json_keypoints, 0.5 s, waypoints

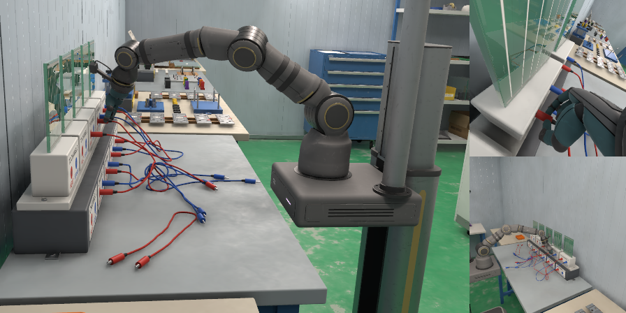R 631 -192 129, 35 23 -91, -4 -96 -26, 1, tips 11 30 90, 15 49 92, 5 38 53. Base. Camera 502 1275 439, -16 -95 -26, -99 15 5
{"arm": {"points": [589.4, -219.5, 237.5, 631.9, -181.6, 131.4, 631.0, -201.5, 125.9], "thumb": [10.7, 30.1, 89.6], "index": [15.3, 49.0, 91.9], "middle": [5.4, 37.8, 52.8]}, "base": [0.0, 0.0, 0.000]}

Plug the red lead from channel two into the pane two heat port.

{"arm": {"points": [591.5, -185.9, 242.7, 634.2, -181.6, 130.2, 633.4, -201.6, 131.0], "thumb": [16.3, 47.2, 79.1], "index": [19.3, 31.0, 78.8], "middle": [5.4, 37.8, 52.2]}}
